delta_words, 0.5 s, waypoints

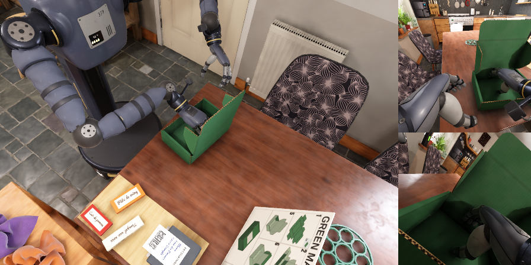R 71 827 536, 30 93 -22, 75 -37 -54, 66, tips 14 7 124, 21 87 125, 4 87 125, -12 88 122, -28 90 109. L 100 725 728, -32 82 -48, -85 -2 53, 75, tips 15 -2 124, 21 -92 126, 4 -92 125, -13 -92 122, -27 -93 108. Base. Camera 1612, 5 84 54, 100 -6 0

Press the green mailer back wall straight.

R right 1 down 1 tipaway 0t500501500i500500500m500501500r500499500l500500500 L down 1 tipaway 0 open 1i500500500m500500500r500500500l500500500 B522500499
